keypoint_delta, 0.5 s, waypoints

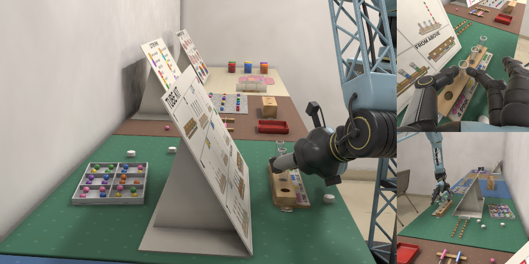R 202 340 947, -36 49 79, 91 0 42, 14, tips 0 -20 176, 30 94 176, 0 17 178, -30 99 175. Base. Camera 402, 0 27 96, 100 -1 0

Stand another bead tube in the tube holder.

R500508500512499507487500495t500506497m500489496r500500500 B500500500
